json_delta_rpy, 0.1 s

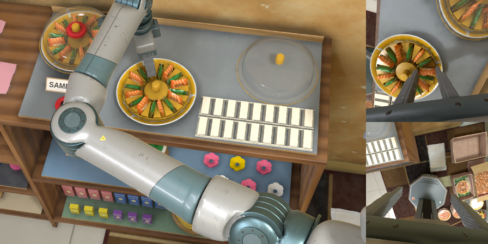R 356 65 1145, 0 0 -100, 0 -100 0, 128. L 439 714 906, 6 -6 -100, 74 67 0, 44. Base. Camera -352 167 2213, 44 25 -86, 47 -88 -1

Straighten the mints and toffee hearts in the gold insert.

{"left": {"position": {"x": 0.0, "y": 0.2, "z": -1.7}, "rotation": {"roll": 0.0, "pitch": 0.2, "yaw": 0.0}, "grip": 0.33}}
